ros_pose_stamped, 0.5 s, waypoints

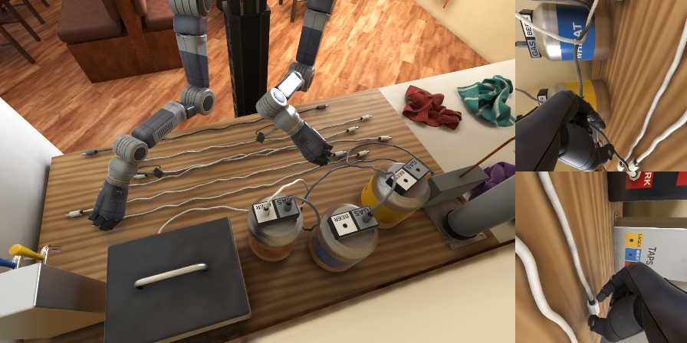R 505 -610 19, 3 -74 -67, 100 2 2, 11, tips 15 28 125, 15 65 126, 6 43 74, -10 40 66, -21 39 60. L 502 79 75, 2 74 -67, -100 1 -2, 12, tips 15 -27 124, 15 -66 125, 7 -44 74, -10 -40 66, -21 -39 59. Base. Camera 885 -253 736, -50 15 -85, 28 96 0
right_pose: {position: {x: 0.5047, y: -0.6099, z: 0.0189}, orientation: {x: 0.643, y: 0.648, z: -0.279, w: 0.297}}
right_gripper: {position: 0.0108}
right_thumb: {thumb_x: 0.0146, thumb_y: 0.0282, thumb_z: 0.1245}
right_index: {index_x: 0.0152, index_y: 0.0650, index_z: 0.1257}
right_middle: {middle_x: 0.0063, middle_y: 0.0431, middle_z: 0.0742}
right_ring: {ring_x: -0.0099, ring_y: 0.0401, ring_z: 0.0663}
right_little: {little_x: -0.0215, little_y: 0.0390, little_z: 0.0596}
left_pose: {position: {x: 0.5020, y: 0.0790, z: 0.0746}, orientation: {x: -0.646, y: 0.645, z: 0.280, w: 0.295}}
left_gripper: {position: 0.0124}
left_thumb: {thumb_x: 0.0147, thumb_y: -0.0275, thumb_z: 0.1243}
left_index: {index_x: 0.0153, index_y: -0.0661, index_z: 0.1253}
left_middle: {middle_x: 0.0065, middle_y: -0.0437, middle_z: 0.0737}
left_ring: {ring_x: -0.0096, ring_y: -0.0404, ring_z: 0.0659}
left_little: {little_x: -0.0211, little_y: -0.0387, little_z: 0.0593}
base: {forward: 0.0000, left: 0.0000, turn_left: 0.000}

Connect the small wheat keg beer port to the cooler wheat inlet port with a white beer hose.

right_pose: {position: {x: 0.5049, y: -0.6104, z: 0.0116}, orientation: {x: 0.644, y: 0.648, z: -0.278, w: 0.296}}
right_gripper: {position: 0.0005}
right_thumb: {thumb_x: 0.0162, thumb_y: 0.0437, thumb_z: 0.1208}
right_index: {index_x: 0.0174, index_y: 0.0488, index_z: 0.1212}
right_middle: {middle_x: 0.0063, middle_y: 0.0432, middle_z: 0.0723}
right_ring: {ring_x: -0.0099, ring_y: 0.0401, ring_z: 0.0643}
right_little: {little_x: -0.0209, little_y: 0.0390, little_z: 0.0588}
left_pose: {position: {x: 0.5020, y: 0.0790, z: 0.0745}, orientation: {x: -0.645, y: 0.646, z: 0.283, w: 0.294}}
left_thumb: {thumb_x: 0.0142, thumb_y: -0.0262, thumb_z: 0.1245}
left_index: {index_x: 0.0152, index_y: -0.0661, index_z: 0.1252}
left_middle: {middle_x: 0.0065, middle_y: -0.0439, middle_z: 0.0737}
left_ring: {ring_x: -0.0097, ring_y: -0.0405, ring_z: 0.0654}
left_little: {little_x: -0.0205, little_y: -0.0387, little_z: 0.0589}
base: {forward: -0.0001, left: 0.0008, turn_left: 0.000}
